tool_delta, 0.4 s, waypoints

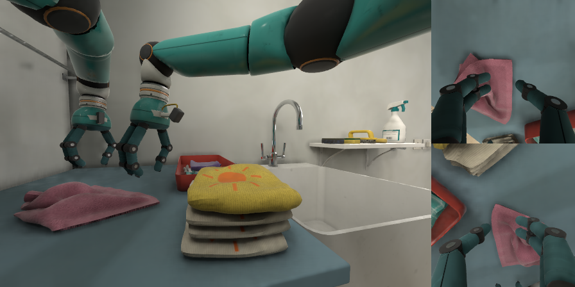R -152 68 318, -11 99 -3, -42 -7 -91, 42, tips 0 -30 145, 12 29 146, -12 29 146. L -348 68 404, 3 99 -10, 41 8 91, 42, tips 0 30 145, 12 -29 146, -12 -29 146. Base. Head -3 3. Camera 154, 0 5 100, 100 0 0

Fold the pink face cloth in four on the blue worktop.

R493489542503497538501t500500500i500500500m500500500 L499504542499499491501t500500500i500500500m500499501 B500500500 E501501
